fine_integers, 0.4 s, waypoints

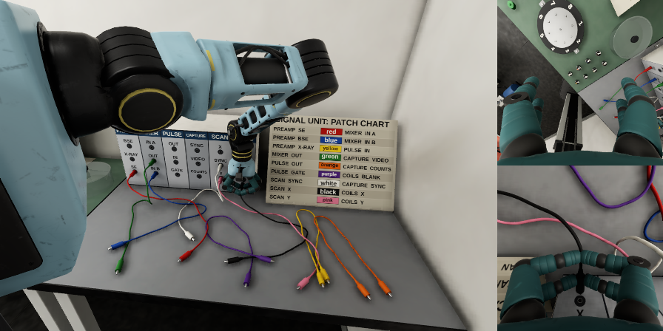R 334 -521 44, 0 0 -100, 55 83 0, 0, tips 19 -5 107, 19 6 107, -19 11 107, -19 -11 107. L 547 106 361, 0 0 -100, 29 -96 0, 112, tips 19 66 131, 19 -66 131, -19 -66 131, -19 66 131. Base. Camera -256 -198 520, 76 -44 -48, -49 -87 3
33432,-52063,4439,-9054,-30044,-9,0,1858,-463,10702,1857,566,10702,-1857,1102,10686,-1857,-1072,10675,54715,10616,36129,-31067,-4655,55,11170,1857,6610,13104,1857,-6608,13104,-1857,-6608,13104,-1857,6614,13101,0,0,0

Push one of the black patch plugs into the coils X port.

34264,-52687,4434,-9051,-30049,-13,0,1859,454,9969,1857,-825,9348,-1857,-384,9495,-1857,402,9494,54707,10623,36132,-31068,-4656,57,11170,1857,6610,13104,1857,-6608,13104,-1857,-6608,13104,-1857,6614,13101,0,2,0
